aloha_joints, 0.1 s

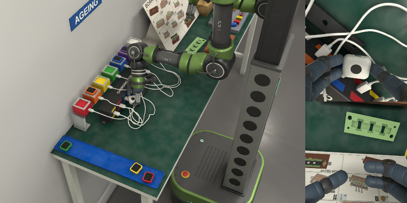R joints 1 -24 123 -39 -88 -100, 336 -290 157, 8 1 -100, -15 99 0, 22, tips 0 -20 130, 12 19 131, -12 19 131. L joints 0 -12 98 -29 -100 -47, 384 274 54, 23 0 -97, -64 76 -15, 38, tips 0 28 145, 12 -27 146, -12 -28 146. Torso joints 827. Base. Camera -214 1330 1292, 30 -63 -72, -90 -43 0
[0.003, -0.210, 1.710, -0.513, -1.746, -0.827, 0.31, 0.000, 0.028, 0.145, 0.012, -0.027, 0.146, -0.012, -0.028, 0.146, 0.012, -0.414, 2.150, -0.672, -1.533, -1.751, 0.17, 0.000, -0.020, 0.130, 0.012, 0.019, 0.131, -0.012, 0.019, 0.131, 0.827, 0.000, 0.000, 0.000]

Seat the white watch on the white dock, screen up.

[0.012, -0.220, 1.750, -0.520, -1.770, -0.852, 0.19, 0.000, 0.021, 0.144, 0.012, -0.021, 0.145, -0.012, -0.023, 0.145, 0.012, -0.414, 2.151, -0.672, -1.533, -1.751, 0.17, 0.000, -0.020, 0.130, 0.012, 0.019, 0.131, -0.012, 0.020, 0.131, 0.827, 0.000, 0.000, -0.001]
